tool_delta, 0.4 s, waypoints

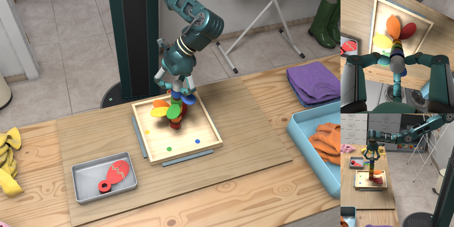R 43 733 682, 1 100 0, 99 -1 13, 33, tips 0 -25 136, 22 13 136, -20 12 136. Camera 966, 2 78 62, 100 -3 0

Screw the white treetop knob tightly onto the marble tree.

R501500500500501397501t500500500i499500500m500500500
